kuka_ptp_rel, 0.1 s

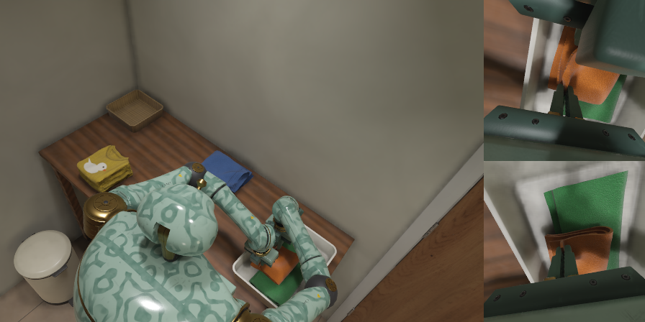R joints 68 16 -74 79 102 -121 -81, 503 -90 61, -5 -10 -99, 1 -99 10, 4. L joints 84 0 -104 91 91 -89 124, 410 -81 61, 17 -6 -98, 1 -100 6, 6. Torso joints 321. Base. Camera -161 -282 1249, 57 34 -75, 61 -78 10

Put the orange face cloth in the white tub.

R: PTP_REL {A1 -0.02, A2 -0.01, A3 -0.02, A4 0.05, A5 0.00, A6 0.00, A7 0.06}
R: GRIP(4.6)
L: PTP_REL {A1 -0.08, A2 0.28, A3 0.00, A4 0.21, A5 -0.14, A6 0.16, A7 -0.09}
L: GRIP(5.4)
